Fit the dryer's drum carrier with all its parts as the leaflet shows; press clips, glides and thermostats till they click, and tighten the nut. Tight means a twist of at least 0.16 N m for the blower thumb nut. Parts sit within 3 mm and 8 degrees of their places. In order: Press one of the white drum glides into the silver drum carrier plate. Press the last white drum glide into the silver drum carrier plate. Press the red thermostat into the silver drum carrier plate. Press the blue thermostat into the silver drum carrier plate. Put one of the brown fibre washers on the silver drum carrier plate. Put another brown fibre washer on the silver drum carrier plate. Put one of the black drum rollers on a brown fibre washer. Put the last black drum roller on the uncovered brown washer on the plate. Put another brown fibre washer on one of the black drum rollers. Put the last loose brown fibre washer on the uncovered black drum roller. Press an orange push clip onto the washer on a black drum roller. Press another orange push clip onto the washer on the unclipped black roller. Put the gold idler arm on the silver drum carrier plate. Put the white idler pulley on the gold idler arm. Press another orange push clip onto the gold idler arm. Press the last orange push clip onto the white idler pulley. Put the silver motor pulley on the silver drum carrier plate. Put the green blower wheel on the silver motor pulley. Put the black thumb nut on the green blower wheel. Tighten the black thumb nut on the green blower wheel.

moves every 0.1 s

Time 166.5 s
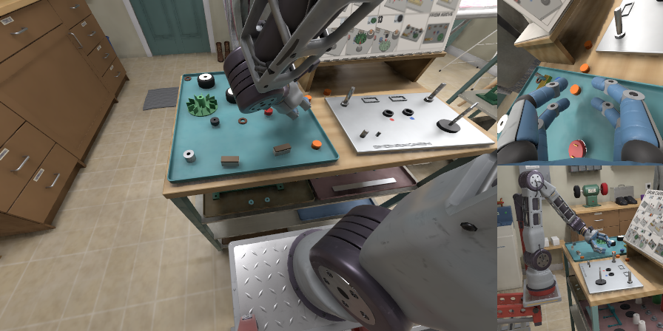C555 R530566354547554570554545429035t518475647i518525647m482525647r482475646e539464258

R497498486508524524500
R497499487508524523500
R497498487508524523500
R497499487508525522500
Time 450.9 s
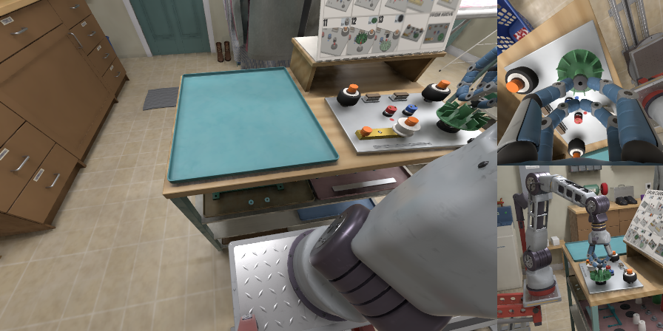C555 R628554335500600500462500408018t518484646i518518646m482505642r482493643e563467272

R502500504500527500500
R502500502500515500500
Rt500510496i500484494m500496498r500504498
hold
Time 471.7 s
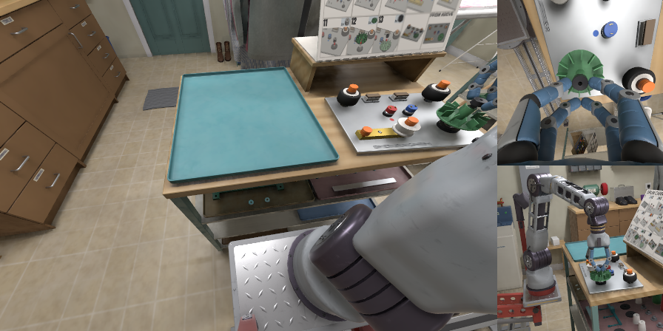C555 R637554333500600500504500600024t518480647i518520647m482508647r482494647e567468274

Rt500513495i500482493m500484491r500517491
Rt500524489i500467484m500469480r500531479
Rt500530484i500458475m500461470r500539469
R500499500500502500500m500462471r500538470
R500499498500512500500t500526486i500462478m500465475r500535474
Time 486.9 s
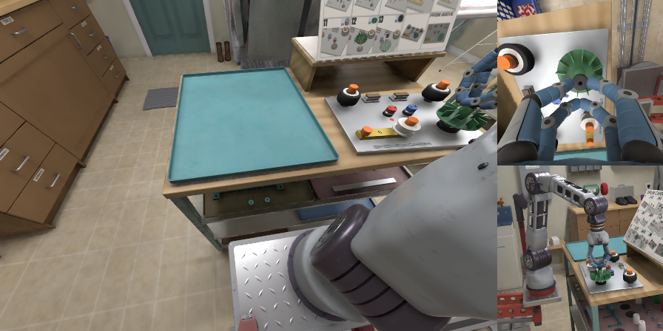C555 R628554333500600500503500400017t518484645i518517646m482504645r482495645e562467271

hold
hold
R500498500t501521490i500467483m500471481r500529481
Rt500507497i500488496m500489495r500511495
Rt500499500i500500501m500500501r500500501
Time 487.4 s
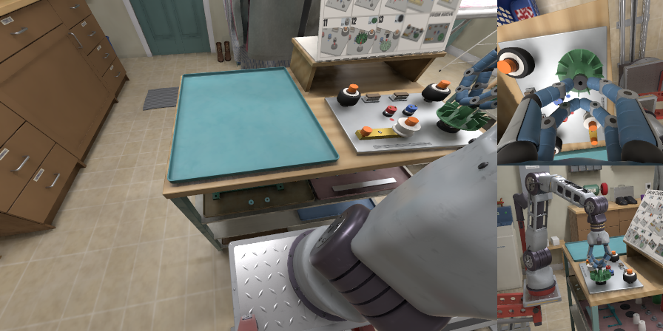C555 R628554333500600500497500400018t518484646i518518646m482505646r482494645e562467271

R500498500i500501500m500501500r500499500
hold
Rt500500499i500500499m500500499r500500499
Rt500498499i500502499m500502499r500498499
Rt500493500i500506499m500508500r500492500
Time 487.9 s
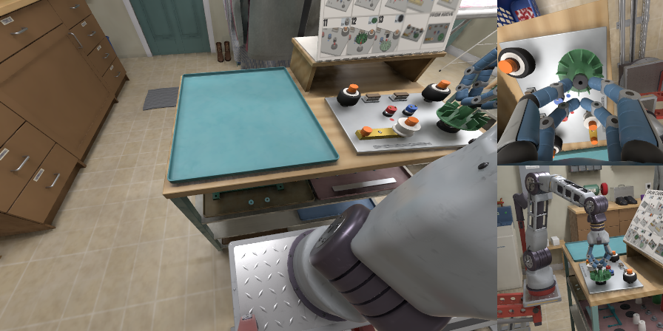C555 R628554333500600500497500400024t518481645i518521646m482508645r482492645e562467271

Rt501488501i500510500m500516501r500484501
R500499500t501487501i500512500m500520501r500481501
R500493500t501488501i500512501m500519501r500482501
R500485500t500489500i500511500m500516500r500484500
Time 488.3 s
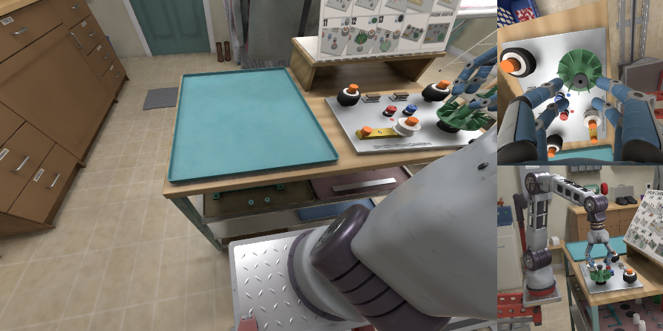C555 R628552333500600500497500400052t519466646i518534647m482528647r482471646e562467271

R500478500t500492500i500509500m500512500r500488500
R500474500t500496500i500504500
R498469498i500501500
R495465495t500501500i500499500
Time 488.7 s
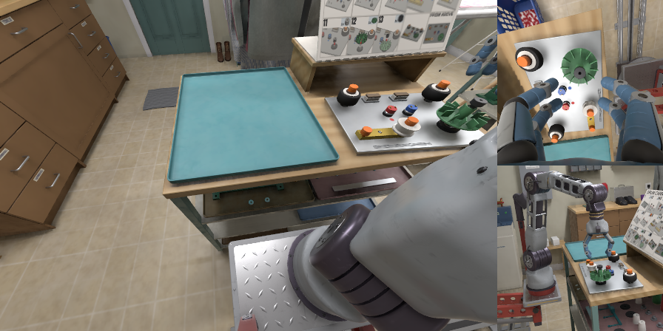C555 R627540333500600500497500400064t519460646i518540647m482538647r482462646e560466269

R492463492t500502500
R490466490
R490473490i500499500
R491482492
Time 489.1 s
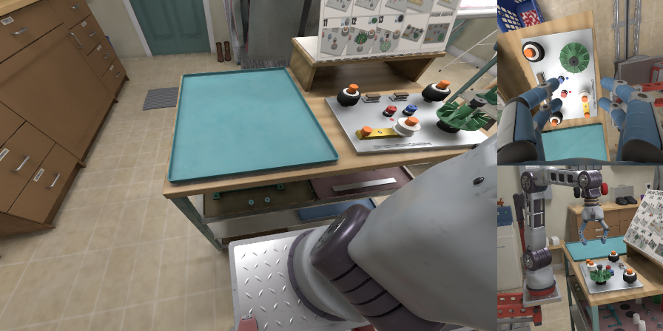C555 R623528329500600500497500400061t519462646i518539647m482538647r482462646e555465265

R495491496
hold
R500500500
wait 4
R500501500
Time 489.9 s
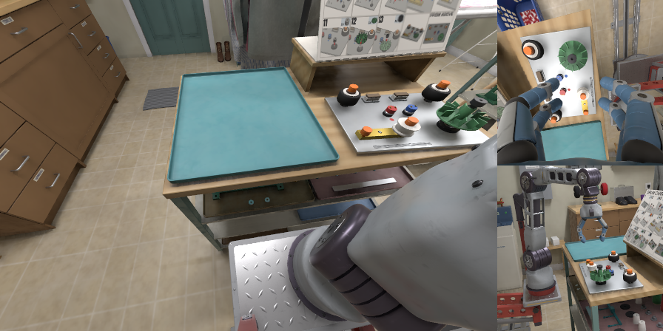C555 R622526328500600500497500400061t519462646i518538647m482538647r482462646e554465264

hold
hold
hold
hold
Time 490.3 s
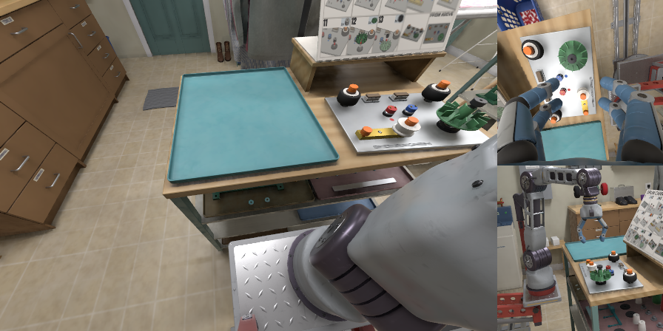C555 R622527328500600500497500400061t519462646i518538647m482538647r482462646e554465264

hold
hold
hold
hold
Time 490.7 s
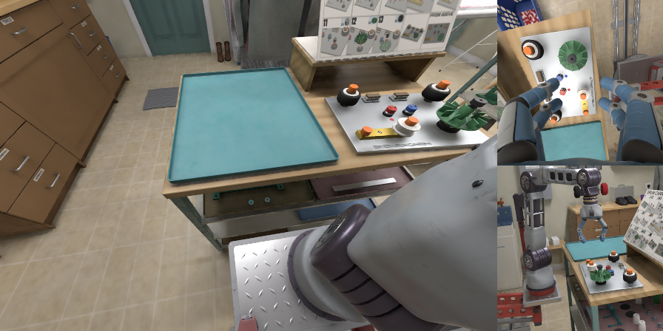C555 R622527328500600500497500400061t519462646i518538647m482538647r482462646e554465264

done
